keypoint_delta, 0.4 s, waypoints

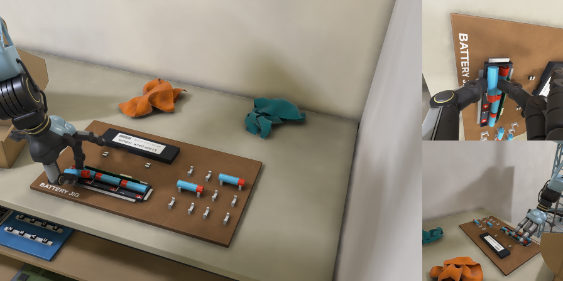R -308 788 891, 26 93 25, 25 -32 92, 13, tips 0 -20 176, 30 108 170, 0 17 178, -30 97 176. Camera 839, 3 61 80, 100 -4 0

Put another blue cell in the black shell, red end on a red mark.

R499500501499502495501499503t500499500i500500499m500501500r500500500
